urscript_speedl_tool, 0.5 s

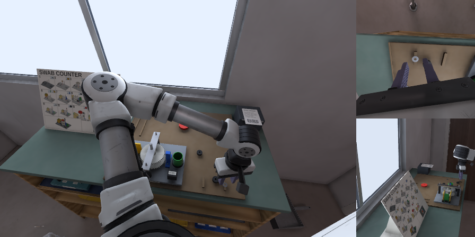R 175 539 248, 0 100 0, -99 0 -14, 34. Base. Head -20 43. Camera 595, 0 69 73, 100 0 0

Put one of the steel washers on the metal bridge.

speedl(in_tool([-0.001, 0.000, 0.051, 0.00, 0.00, 0.00]), a=5)
rq_move(176)
set_base([0.000, 0.000, 0.000])
set_head([0.00, 0.00])
